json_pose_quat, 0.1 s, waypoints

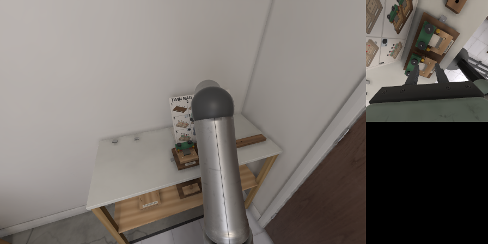R 565 -146 146, -7 12 -99, -86 -51 0, 40. Base. Camera 15 123 678, 77 -25 -59, -31 -95 0
{"arm": {"position": [0.565, -0.146, 0.146], "rotation": [0.034, -0.866, 0.496, 0.062], "gripper": 0.040}, "base": [0.000, 0.000, 0.000]}

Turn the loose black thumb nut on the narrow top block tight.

{"arm": {"position": [0.553, -0.142, 0.151], "rotation": [0.028, -0.923, 0.377, 0.076], "gripper": 0.070}}
